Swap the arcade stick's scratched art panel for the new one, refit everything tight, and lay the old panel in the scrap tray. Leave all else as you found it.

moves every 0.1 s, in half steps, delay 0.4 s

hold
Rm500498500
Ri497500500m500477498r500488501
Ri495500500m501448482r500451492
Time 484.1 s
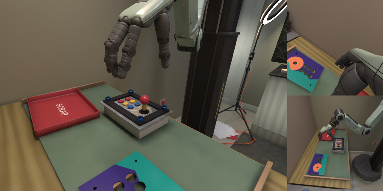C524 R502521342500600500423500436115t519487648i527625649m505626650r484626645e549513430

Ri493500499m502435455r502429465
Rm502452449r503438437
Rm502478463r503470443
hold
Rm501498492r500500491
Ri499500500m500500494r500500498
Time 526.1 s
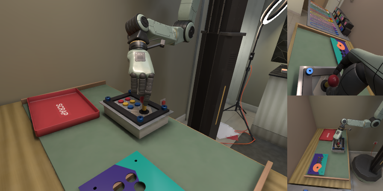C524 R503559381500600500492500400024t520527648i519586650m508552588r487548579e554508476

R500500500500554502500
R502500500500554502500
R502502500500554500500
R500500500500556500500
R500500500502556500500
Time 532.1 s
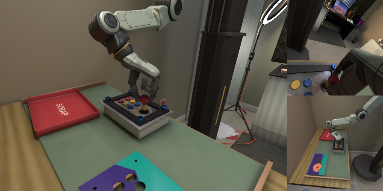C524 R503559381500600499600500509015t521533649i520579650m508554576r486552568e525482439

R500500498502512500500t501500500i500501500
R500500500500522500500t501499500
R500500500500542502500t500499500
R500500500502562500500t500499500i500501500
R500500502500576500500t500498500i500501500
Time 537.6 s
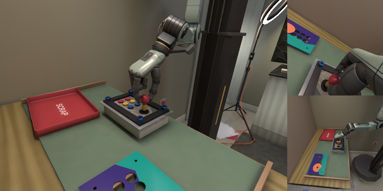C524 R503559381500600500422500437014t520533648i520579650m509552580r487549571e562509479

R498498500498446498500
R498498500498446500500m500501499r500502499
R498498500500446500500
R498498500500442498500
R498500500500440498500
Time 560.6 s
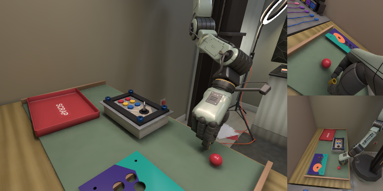C524 R553581349500600500427500432014t519531649i521576650m508553578r487550570e570503456

Rt501500500
Rt500502500m500500503
R498498500m499500503r500500501
R498494500t500502500
R500480500500502500500m500500503
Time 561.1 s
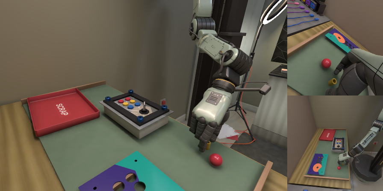C524 R553581349500600500427500432030t519521649i519589650m508552586r487549579e570503456

R500462502500506500500
R496442506500520500500m500501501
R488428512500536500500
R475430527500550500500
R462442541502560500500
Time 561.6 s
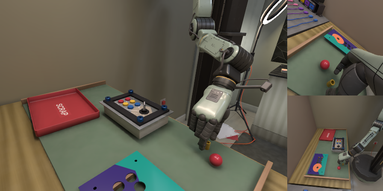C524 R552575349500600500424500435028t519523649i519589650m508552589r487549580e570503457

R446462556502568500500
R438478566502572500500
R435490572504576502500
R433496575504576502500
R431498577502572500500
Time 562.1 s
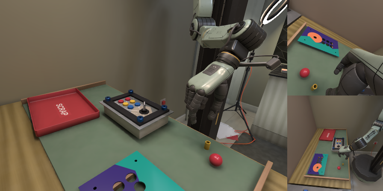C524 R544560358501600499403500477029t519523649i519589650m508552589r487549580e570503456

R433498575502566500500
R450498556502546502500
R471500531502524502500
R487504515502510500500
R496504504502504500500
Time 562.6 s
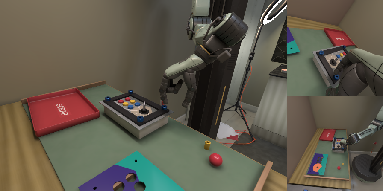C524 R526559378501600499410501544029t519523649i519589650m508553589r487549580e564502455

R498504500
R498504500
R498502500500502500500
R500500500
hold
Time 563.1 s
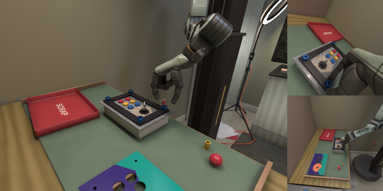C524 R522559383500600500416500554029t519523649i519589650m508553589r487549580e563502455

hold
R500510502500506500500t500502500i500497500
R500522502500510500500t500505500i501494500
R498526500500512500500t500505500i501494500
R500526500500510500500t500505500i501494500
R500520500500506500500t500505500i500494500
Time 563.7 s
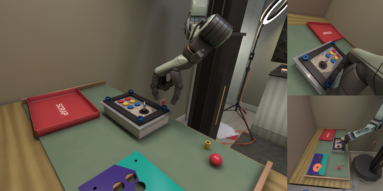C524 R522560383500600500417500555029t519523649i519589650m508553589r487549580e563502454

R500512500500504500500i500494500
R500506500t500505500i500494500
Rt500505500i501494500
Rt500505500i501494500
Rt500505500i501494500
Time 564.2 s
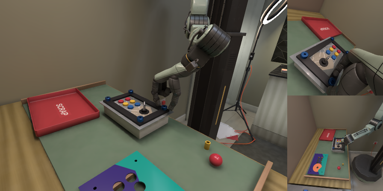C524 R522567383500600500422500563016t520531649i520580650m508553589r487549580e562501451

Rt500505500i500499500
Rt500502499i500497499
Rt500508498i501490497m500500499r500500498
Rt501514496i503483495m500500496r500500496
Rt501518494i503480493
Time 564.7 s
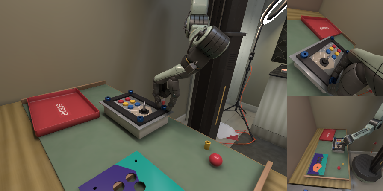C524 R522567383500600500422500563008t520537649i521574651m508553589r487549580e562501451

Rm500500496r500500496
Rt502518494i503481493m500500496r500500497
Rm500500496r500500497
R500500500500496500500m500500496r500500497
R500498500500488500500
R500498500500474500500m500500496r500501497
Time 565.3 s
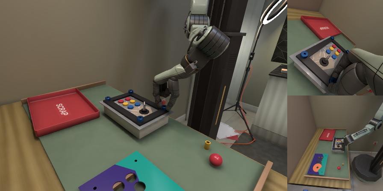C524 R521567383500600500422500563006t519538648i521572650m508553585r487549575e562501451

R500500498500458500500
R500500500500442500500m500500497r500501497
R502500500498426500500m500501497r500501498
R502500500498420500500
R500500500498422500500r500502499
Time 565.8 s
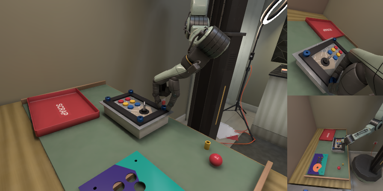C524 R521567383500600501414500550006t520538648i521572650m508553579r487549571e563503457

R500500500498426500500
R502500500498432500500
R502500500498438500500
R500500502498440498500
R500500502498442498500
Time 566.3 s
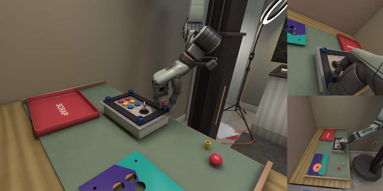C524 R521567383500600501403500475007t520538648i521572650m508554576r487552568e566509479

R502500500498446500500
R502500500500450500500
R500500502500452498500
R500500502500450498500
R502500502500450498500
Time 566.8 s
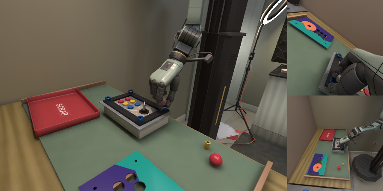C524 R521567383499600500432500427006t520538648i521572650m508554576r487552568e567510489

R502500502500450498500
R500500502500450500500
R500500502500450500500
R500500502500446498500
R500500502502442498500
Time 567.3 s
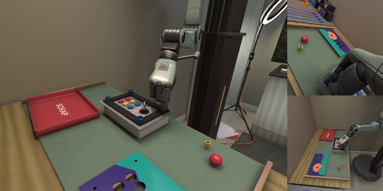C524 R522567382500600500474500404006t520538648i521572650m508554576r487552568e566510489

R500500502502440498500
R500500502502436498500
R500500502502428500500
R500500502502422500500
R500500502502418498500
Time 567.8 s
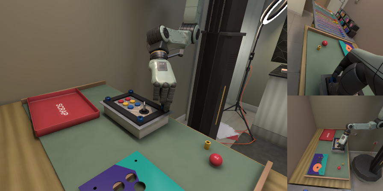C524 R522567382500600500526500404006t520538648i521572650m508554576r487552568e559509480

R498500502502414498500
R498500502502410500500
R500500500502410500500
R500500500502416500500
R498500502502426500500
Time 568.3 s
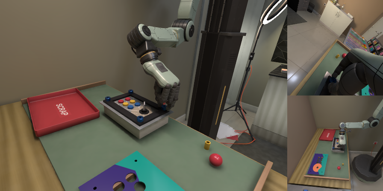C524 R522567383500600499581500441006t520538648i521573650m508554576r487552568e545502463

R498500500502442502500
R500500500502470502500
hold
hold
hold
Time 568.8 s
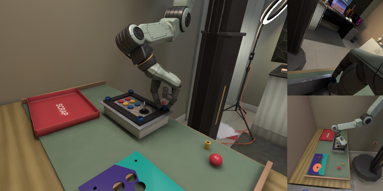C524 R522567383501600499599499515006t520538648i521573650m508554576r487552568e537491443

R498500500
Rt501511497i502488496
R498500500500502500500t500502500i500498500
R498500500500508500500t500499500i500501500
R498500502500516500500
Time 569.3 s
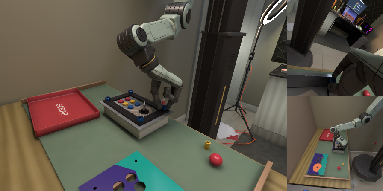C524 R522567383500600500597500522006t520538648i521573650m508554576r487552568e537490442

R500502502500528500500t500499500
R500502500500546500500t500499500i500500499
R500500500500566500500t500496500i499503500
R500500500500580500500t500496500
R500500500500588500500t500498500i499503500
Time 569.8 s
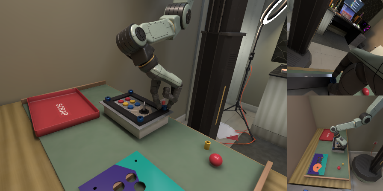C524 R521567383500600500599500513009t520537648i521575651m508554576r487552568e537492445

R500500502498590502500m500500502r500498504
R502500502498588502500m500498508r500497507
R502502500498582500500m500499506r500497508
R500502500498574500500m500499509r500499507
R500502500500572502500m500500506r500500505
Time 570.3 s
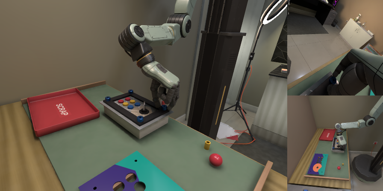C524 R521567383500600501584500445014t520533649i520578650m508554576r487552568e547503465

R500500500500568502500m500500506r500500503
R502500500498560502500r500500502
R502500500498556502500m500500502
R500502500500552502500
R500502500500552502500m500500501
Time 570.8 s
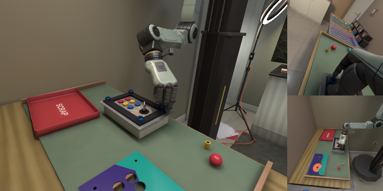C524 R521567383501600501523501403014t520533649i520580650m508552586r487549578e560509482

R500500500500552500500
R502500500500550500500
R502500500500550502500
R500500500500550502500
R500500500500550500500
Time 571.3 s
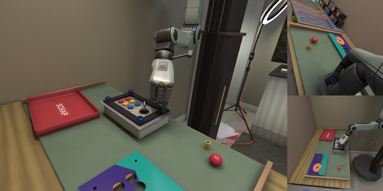C524 R521567383501600500466501406014t520533649i520579650m508552589r487549580e566510489

R500500500500552500500
R500500500500554500500
R500500498500554500500
R502502498500556500500
R502500498502564500500
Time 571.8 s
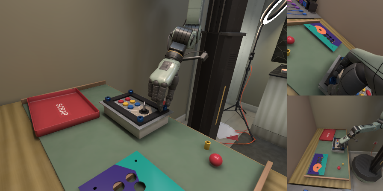C524 R521567383500600500426500433014t520533649i520579650m508552589r487549580e567510488

R500500500502570500500
R500502500502574500500
R500502500502578500500
R500500498502582498500
R500498498502578498500
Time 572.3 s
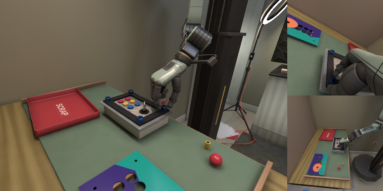C524 R522567383500600500402500479014t520533649i520579650m508552589r487549580e566509476

R500498500502570500500
R500500502502546500500
R500500500502518498500
hold
hold
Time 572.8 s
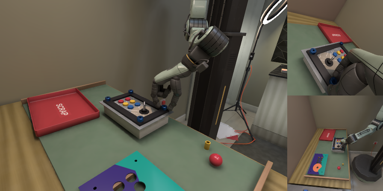C524 R522567383499600499417500556014t520533649i520579650m508552589r487549580e563502454

hold
hold
hold
R500502500
hold
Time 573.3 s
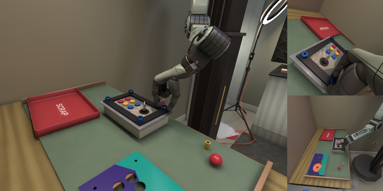C524 R522567383500600500422500563014t520533649i520579650m508552589r487549580e562501451

hold
R500502500500498500500t499502500i500497500
R500502500500496500500t500505500i501494500
R500502500500494500500
R500502500500490498500t500504500i501493500
R500502500500478498500t500499500i501493500
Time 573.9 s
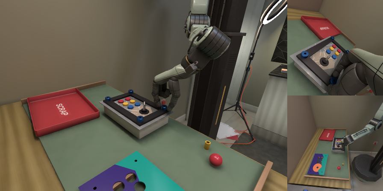C524 R522567383500600500422500562014t520533649i520579650m508552589r487549580e562501451

R500502500498464500500t500503499i501495498
R502502500498446500500t500508498i501491497m500500497r500500497
R502502500500428500500t500514496i502488495m500500496r500500496
R502500500500420500500
R500500502498420500500i502487496m500500496r500500497
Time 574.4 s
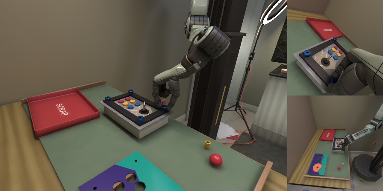C524 R521567382500600501414500551008t520536649i521574651m508552589r487549580e563503457

R500500500498422500500m500500496r500500497
R500500496498428500500t499512497m500500496r500500497
R502500490496434498500m500500496r500500497
R503500486496438498500m500500496r500501497
R505500486496440498500
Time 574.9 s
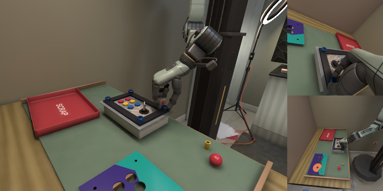C524 R521567384500600502402500478006t522539648i521575651m508553584r487549574e566509478

R509498486496444498500i503486496m500500497r500501497
R512498488498446498500i502486496m500501497r500501497
R514498487498446498500t500504499
R514498489498462498500i502489496r499501498
R510500496t501503499
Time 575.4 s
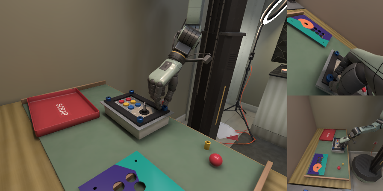C524 R520567384499600501429500430000t520547646i521572650m508553578r487550570e567510489

R508500498498496498500i502490497
Rr500501500
hold
R502500500500500500500
hold
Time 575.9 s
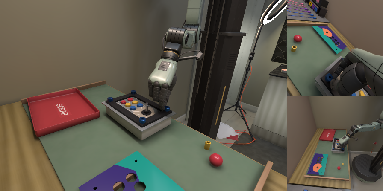C524 R521567383499600500450500413000t518549646i522567649m508554576r486551567e567510490

Rt502504500
Ri501491497
Rt502504499
R500500500500500500500t502504499i502490497
hold
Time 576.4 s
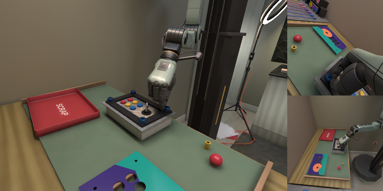C524 R520567383499600500450500413000t519549646i522566649m508554576r486552567e567510490

hold
Rt501504499i501491497
hold
Rt501501500i500495498m500500501r500499502
R506498500500500498500t501492501i499506500m500497504r500498506
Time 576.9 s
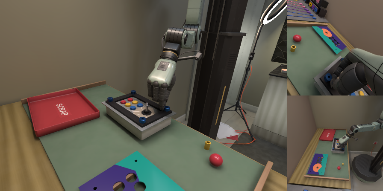C524 R520567383499600500450499413000t519550646i522564649m508554576r486552567e567510490

Rt500482502i498516501m500497509r501497510
R506498500500500498500t501481502i498517501m500499508r500499508
R506498498i498514501m499500506r500499506
R506500496i499506500r500499504
R506500496i500501500m500500503
R506500496m500500503
R508500496
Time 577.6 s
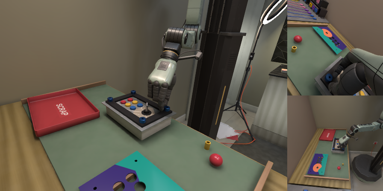C524 R521567383500600500450500413016t520532649i520581650m508551585r486549577e567510490

R510500496m500501502
R510500496
R508500496
R504500496
R502500498
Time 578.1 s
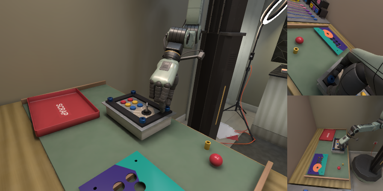C524 R523567381500600500450500413018t520530649i520583650m508551588r487548580e567510489

hold
hold
hold
hold
hold
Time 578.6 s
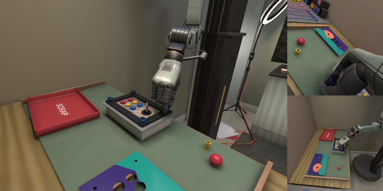C524 R524567381500600500450500413018t520530649i520582650m508552589r487548580e567510489

R502498500
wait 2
R498502500
R496502500t500504500i500496500
R496500500t499505500i500495500
Ri500495500
Rt500504500i501495500
Rt500504500i500495500
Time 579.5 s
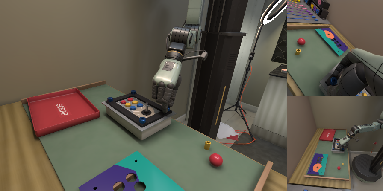C524 R524567381500600500450500413018t520530649i520582650m508552589r487548580e567510489

Rt500504500i500495500
Rt500504500i500499500
Rt500501499i500497499
Rt501505498i501493498m500500498r500501498
Rt501509497i502488496m500499496r500500496
